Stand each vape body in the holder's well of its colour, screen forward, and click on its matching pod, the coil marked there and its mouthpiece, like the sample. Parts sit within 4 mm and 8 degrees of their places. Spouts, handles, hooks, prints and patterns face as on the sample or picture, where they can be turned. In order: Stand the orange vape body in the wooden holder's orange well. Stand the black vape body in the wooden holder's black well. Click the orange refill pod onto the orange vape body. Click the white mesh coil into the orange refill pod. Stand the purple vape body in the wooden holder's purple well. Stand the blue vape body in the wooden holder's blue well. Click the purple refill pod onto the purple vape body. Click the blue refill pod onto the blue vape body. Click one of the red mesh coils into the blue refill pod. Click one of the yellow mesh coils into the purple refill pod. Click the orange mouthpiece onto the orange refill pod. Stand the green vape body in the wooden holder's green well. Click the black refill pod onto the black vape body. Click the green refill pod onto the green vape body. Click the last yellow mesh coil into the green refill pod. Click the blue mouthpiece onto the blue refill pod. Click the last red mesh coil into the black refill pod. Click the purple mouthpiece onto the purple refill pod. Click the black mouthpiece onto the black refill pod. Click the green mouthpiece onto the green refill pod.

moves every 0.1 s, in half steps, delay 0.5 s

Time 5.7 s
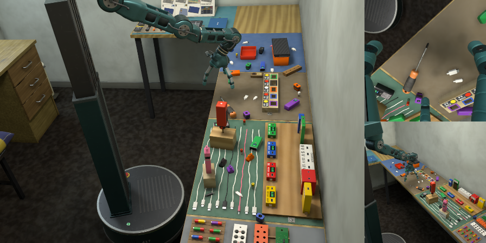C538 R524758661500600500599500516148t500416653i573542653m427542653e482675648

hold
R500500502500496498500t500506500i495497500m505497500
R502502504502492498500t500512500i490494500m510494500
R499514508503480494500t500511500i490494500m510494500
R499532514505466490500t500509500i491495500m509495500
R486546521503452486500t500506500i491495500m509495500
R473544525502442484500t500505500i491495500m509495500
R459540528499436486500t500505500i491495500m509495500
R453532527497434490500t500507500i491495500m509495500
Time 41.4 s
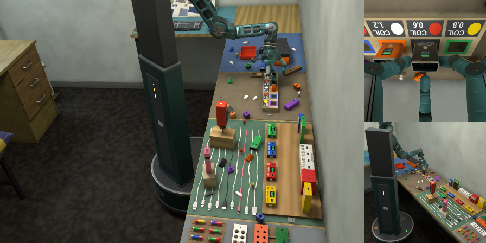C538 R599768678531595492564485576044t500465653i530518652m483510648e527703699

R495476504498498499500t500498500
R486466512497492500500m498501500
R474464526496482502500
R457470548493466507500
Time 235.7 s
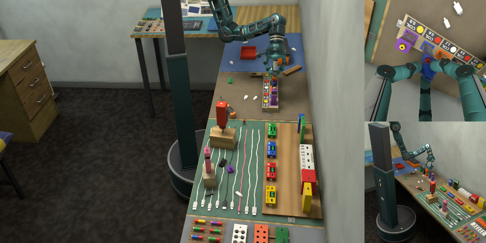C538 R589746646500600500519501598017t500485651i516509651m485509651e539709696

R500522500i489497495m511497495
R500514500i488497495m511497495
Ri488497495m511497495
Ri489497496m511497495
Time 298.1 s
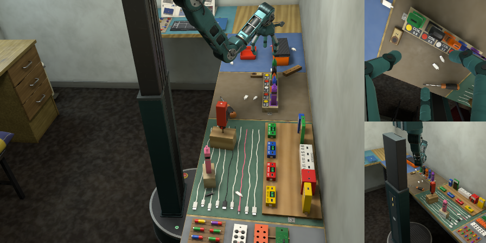C538 R582732682499600499479499402090t500447652i546526653m454526653e529702632

hold
hold
hold
hold
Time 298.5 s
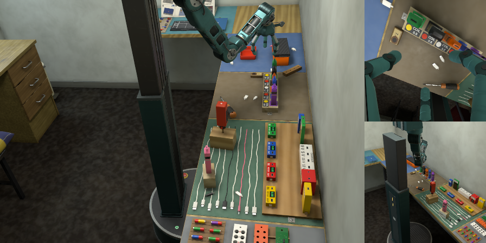C538 R582732682499600499479499402090t500447652i546526653m454526653e529702632

hold
hold
hold
hold
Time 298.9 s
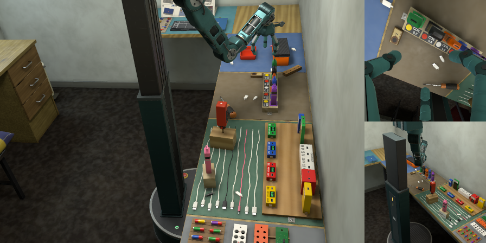C538 R582732682499600499479499402090t500447652i546526653m454526653e529702632

done
